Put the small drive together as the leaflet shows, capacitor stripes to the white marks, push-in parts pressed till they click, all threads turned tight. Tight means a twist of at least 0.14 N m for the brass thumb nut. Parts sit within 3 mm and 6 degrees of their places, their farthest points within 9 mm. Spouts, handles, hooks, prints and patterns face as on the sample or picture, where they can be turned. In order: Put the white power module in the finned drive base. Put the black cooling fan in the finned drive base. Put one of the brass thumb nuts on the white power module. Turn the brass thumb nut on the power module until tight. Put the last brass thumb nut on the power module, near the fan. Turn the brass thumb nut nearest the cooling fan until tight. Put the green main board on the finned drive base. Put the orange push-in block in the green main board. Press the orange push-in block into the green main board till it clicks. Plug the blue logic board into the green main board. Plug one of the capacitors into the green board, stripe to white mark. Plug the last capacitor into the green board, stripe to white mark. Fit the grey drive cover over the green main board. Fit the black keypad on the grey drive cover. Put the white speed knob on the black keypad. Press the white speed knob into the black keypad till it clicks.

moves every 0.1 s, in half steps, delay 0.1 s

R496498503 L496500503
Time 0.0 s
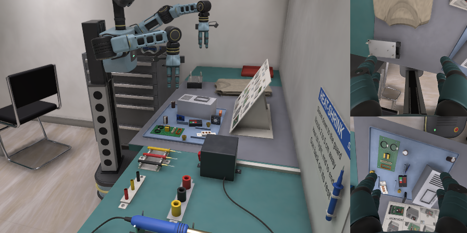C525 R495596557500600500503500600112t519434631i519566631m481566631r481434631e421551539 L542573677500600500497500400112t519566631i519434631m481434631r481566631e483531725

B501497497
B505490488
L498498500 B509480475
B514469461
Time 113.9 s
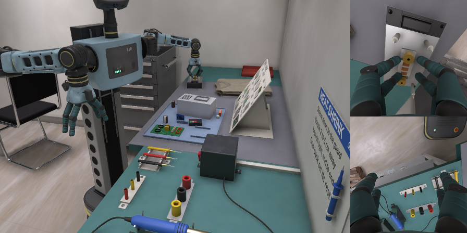C525 R423596448500600500561500580112t519434631i519566631m481566631r481434631e352551476 L531633713498599514402501480028t519522631i519478631m481479631r481521631e457563695

L482504487500356500500e516512501
L487504484500376500500t500495500i500505500m500505500r500495500
L492504489500414500500
L497502492500452500500t500495500i500505500m500505500r500495500
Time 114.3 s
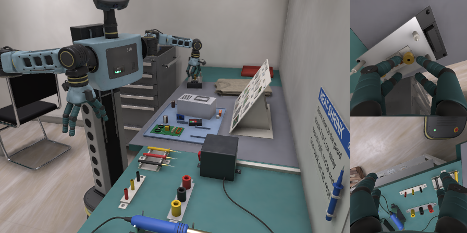C525 R423596448500600500561500580112t519434631i519566631m481566631r481434631e353552476 L528633710489599508446500416021t519519631i519481631m481482631r481518631e460565695

Lt500497499i500505499m500505499r500495499
L500500502500516500500t500489495i500517493m500516493r500484493
L503498508500566500500t500482492i500527486m500526487r500474487
L508498513500608500500i500527486m500523488r500477488
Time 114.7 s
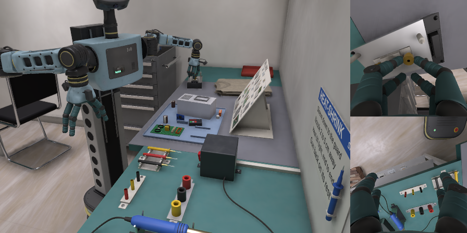C525 R423596448500600500561500580112t519434631i519566631m481566631r481434631e353552476 L528633710488599507449500414015t519515630i519484631m481492628r481508628e460565695

L513498514500634500500i500526487m500515492r500485492e490494500
L517498513500644500500t500485494i500524488m500513493r500487493e484496499
L520498509500648500500t500486494i500523489m500512494r500488494e488502500
L521498504500648500500t500487495i500522490m500511495r500489495e484504499
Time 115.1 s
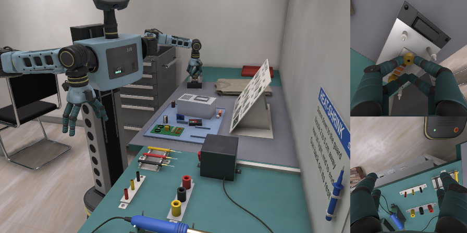C525 R423596448500600500561500580112t519434631i519566631m481566631r481434631e353552476 L531633712497599513403500477014t519515630i519485630m481494627r481505627e458563695

L522498498500648500500i500521491m500510495r500490495
L521498494500648500500i500520491
L519498491500648500500t499488495m500509495
L516498487500648500500t499488496i500519492m500509496r500491496e490508500
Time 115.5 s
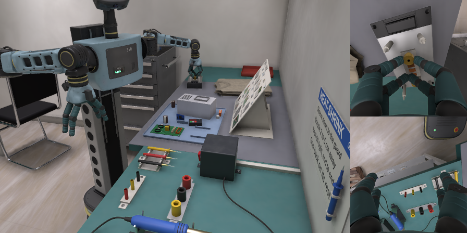C525 R423596448500600500561500580112t519434631i519566631m481566631r481434631e353552476 L534633712507599511416500554014t519515630i519485630m481494627r481506627e456564694

L511498482500648498500m500508496r500492496e488512500
L507498483500622498500t500489496i500518492
L504498489500580498500m500507497r500493497
L501498494500540500500t500490496i500516493m500506497r500494497
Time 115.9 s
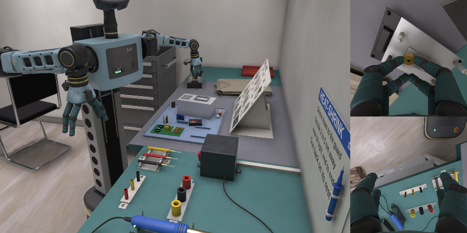C525 R423596448500600500561500580112t519434631i519566631m481566631r481434631e353552476 L536633709514599504470500595014t519515630i519485631m481494627r481506627e454565694

Lt500491497i500516494m500505498r500495498
Li500515494
Lm500504498r500496498
Lt500494498i500511496m500503499r500497499
L498496500t500498500i500504499m500501500r500499500
L498494500500492500500t500501500i500499500m500499500r500501500
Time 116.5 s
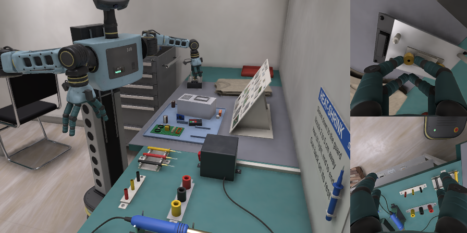C525 R423596448500600500561500580112t519434631i519566631m481566631r481434631e353552476 L536633709514599503476500597015t519516631i519484631m481493628r481507628e455565694

L497494507500456500500t500503500i500497500m500497500r500503500
L496496511500414500500t500505500i500495500m500495500r500505500
L491498516500378500500e506494501
L487498517500362500500t500501500m500493501r500507501e508496501
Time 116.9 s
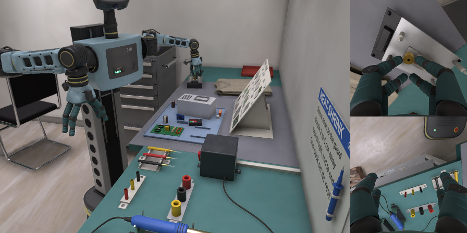C525 R423596448500600500561500580112t519434631i519566631m481566631r481434631e353552476 L536633710512599507444500583025t519521631i519480631m481489628r481511628e455564694

L482498515500356500500t500501500m500492502r500508502e508496501
L480498512500356500500m500492502r500508502e514496502
L479498506500354500500m500494502r500506502e516498501
L478498502500354500500m500496501r500504501
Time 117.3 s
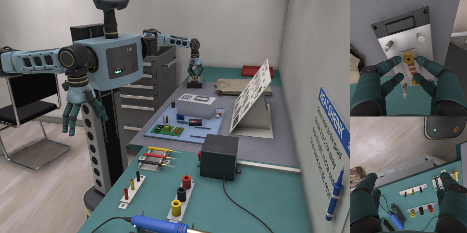C525 R423596448500600500561500580112t519434631i519566631m481566631r481434631e353552476 L533632713504599513404500529026t519521631i519479631m481482630r481518630e456563694

L477500498500354500500
L479500494502354500500
L480502489502356502500e516506501
L485504484500362502500t500495500i500505500m500504501r500496501
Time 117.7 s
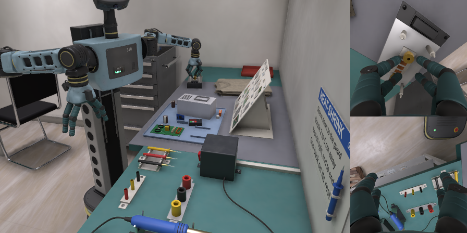C525 R423596448500600500561500580112t519434631i519566631m481566631r481434631e353552476 L530633712494599512412501452027t519522631i519479631m481479631r481521631e458563695

L489504486500396500500
L494502491500434500500t500495500i500505500r500496500
L497500496500468500500t500497499i500505498m500505498r500495498
L498500498500494500500t500490496i500517493m500516493r500483493
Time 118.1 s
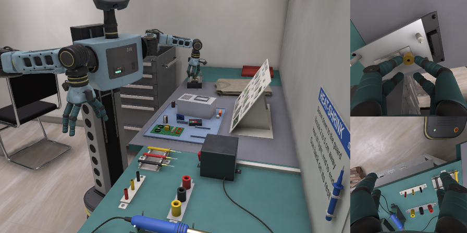C525 R423596448500600500561500580112t519434631i519566631m481566631r481434631e353552476 L528633710488599507450500413018t519517631i519482631m481483631r481517631e460564695

L501500506500540500500t500483492i500527486m500526487r500474487
L506500511500588500500t500482492i500528486m500523488r500477488
L511498514500624500500i500527487m500516492r500485492e490496500
L515498514500642500500t500485493i500525488m500513493r500487493e484496499
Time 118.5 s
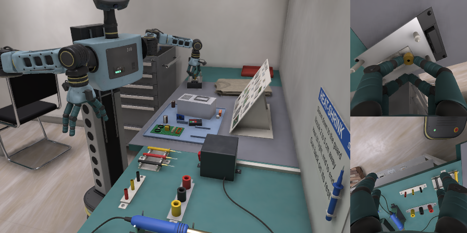C525 R423596448500600500561500580112t519434631i519566631m481566631r481434631e353552476 L529633711490599510432500427014t519515630i519485630m481495627r481505627e460564695

L518498511500646500500t500485494i500523489m500512494r500488494e482500499
L519498507500648500500t500486495i500522490m500511495r500489495e482502499
L521498503500648500500t499487495i500521491m500510495r500490495
L522498496500648500500i500520491m500509495
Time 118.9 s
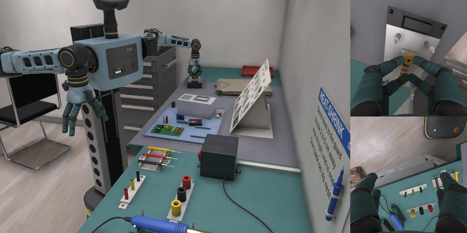C525 R423596448500600500561500580112t519434631i519566631m481566631r481434631e353552476 L532633713500599514400500497014t519515630i519485630m481494627r481506627e458563695

L521498492500648500500t500488496i500519492m500508496r500491496
L518498489500648500500t500489496i500518493r500492497e490510500
L514498485500648500500i500517493m500507497r500493497
L509500482498640498500t500490496i500516493m500506497r500494497
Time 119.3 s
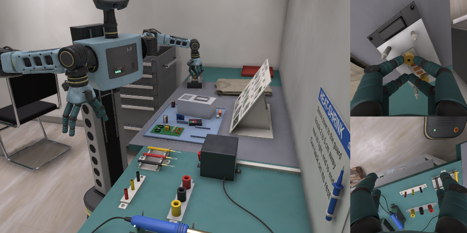C525 R423596448500600500561500580112t519434631i519566631m481566631r481434631e353552476 L535633711510599510429500570014t519515630i519485631m481494627r481506628e456563694

L506498485500602498500i500515494m500505498r500495498
L501498492500560500500t500491497i500514494m500504498r500496498
L499498496500524500500i500514495
Lt500492497i500513495m500503498r500497498
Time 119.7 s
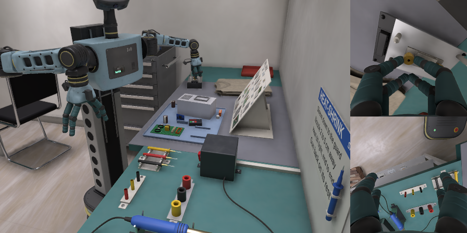C525 R423596448500600500561500580112t519434631i519566631m481566631r481434631e353552476 L536633709514599503475500597015t519515630i519485631m481494628r481506628e455565694

hold
Lm500503499r500497499
Lt500496499i500507498m500502500r500499500
L500496498t500499500i500501500m500500501r500500501
L498494502500476500500t500502500i500498500m500498500r500502500
L495496509500434500500t500504500i500496500m500496500r500504500
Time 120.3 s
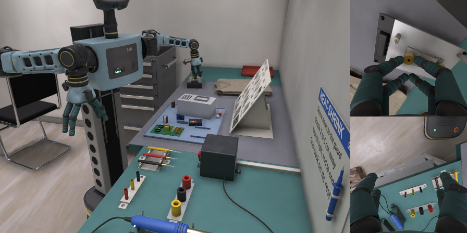C525 R423596448500600500561500580112t519434631i519566631m481566631r481434631e353552476 L536633709513599503474500597018t519517631i519483631m481492628r481507628e455565694

L493496515500394500500t500504500i500495500m500495500r500504500e506496501
L489498516500368500500t500503500i500497500m500494501r500507501e508494501
L485498517500358500500i500498500m500492502r500508502e508494501
L482498513500356500500m500492502r500508502e514494502
